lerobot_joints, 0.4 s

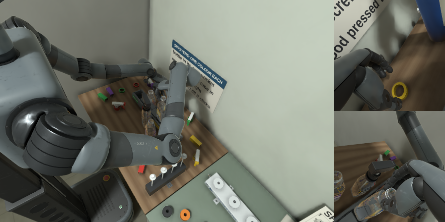R joints 47 21 -41 82 80 -85 -62, 534 30 224, 0 1 -100, -40 92 1, 18, tips 17 30 123, 25 64 125, 6 66 125, -14 59 121. L joints 28 19 -19 60 41 -45 -23, 666 223 56, 2 -1 -100, -87 49 -2, 57, tips 16 -10 123, 27 -84 125, 6 -84 125, -16 -84 121. Torso joints 785. Base. Camera 125 -472 907, 43 48 -77, 81 -57 9
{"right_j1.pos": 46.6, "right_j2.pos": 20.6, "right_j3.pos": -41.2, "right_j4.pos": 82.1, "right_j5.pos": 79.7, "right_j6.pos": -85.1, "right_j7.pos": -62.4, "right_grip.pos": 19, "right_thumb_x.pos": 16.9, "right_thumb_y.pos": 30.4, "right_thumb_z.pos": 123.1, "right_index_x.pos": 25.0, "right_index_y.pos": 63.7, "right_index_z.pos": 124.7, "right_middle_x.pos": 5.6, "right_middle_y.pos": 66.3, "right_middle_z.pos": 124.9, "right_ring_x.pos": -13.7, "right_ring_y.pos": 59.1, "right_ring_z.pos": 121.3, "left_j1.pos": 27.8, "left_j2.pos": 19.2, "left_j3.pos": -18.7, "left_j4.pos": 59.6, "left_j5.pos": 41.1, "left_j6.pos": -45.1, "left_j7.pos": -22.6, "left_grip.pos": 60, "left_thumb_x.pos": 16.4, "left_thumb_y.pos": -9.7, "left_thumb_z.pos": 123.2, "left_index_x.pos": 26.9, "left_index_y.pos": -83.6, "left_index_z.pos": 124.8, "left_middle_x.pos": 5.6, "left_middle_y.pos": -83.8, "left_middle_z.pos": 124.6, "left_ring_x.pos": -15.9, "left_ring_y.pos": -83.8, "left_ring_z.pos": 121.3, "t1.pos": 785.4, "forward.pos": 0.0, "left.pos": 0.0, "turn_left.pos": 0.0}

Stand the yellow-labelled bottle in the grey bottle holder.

{"right_j1.pos": 48.0, "right_j2.pos": 20.0, "right_j3.pos": -42.1, "right_j4.pos": 80.3, "right_j5.pos": 80.6, "right_j6.pos": -86.7, "right_j7.pos": -68.8, "right_grip.pos": 3, "right_thumb_x.pos": 18.0, "right_thumb_y.pos": 42.0, "right_thumb_z.pos": 119.9, "right_index_x.pos": 24.5, "right_index_y.pos": 57.0, "right_index_z.pos": 122.7, "right_middle_x.pos": 5.6, "right_middle_y.pos": 57.9, "right_middle_z.pos": 121.9, "right_ring_x.pos": -13.7, "right_ring_y.pos": 59.1, "right_ring_z.pos": 121.3, "left_j1.pos": 27.8, "left_j2.pos": 19.2, "left_j3.pos": -18.7, "left_j4.pos": 59.6, "left_j5.pos": 41.2, "left_j6.pos": -45.1, "left_j7.pos": -22.6, "left_grip.pos": 60, "left_thumb_x.pos": 16.4, "left_thumb_y.pos": -9.5, "left_thumb_z.pos": 123.2, "left_index_x.pos": 27.0, "left_index_y.pos": -83.6, "left_index_z.pos": 124.8, "left_middle_x.pos": 5.6, "left_middle_y.pos": -84.3, "left_middle_z.pos": 124.6, "left_ring_x.pos": -16.0, "left_ring_y.pos": -84.0, "left_ring_z.pos": 121.3, "t1.pos": 785.4, "forward.pos": 0.0, "left.pos": 0.0, "turn_left.pos": 0.0}
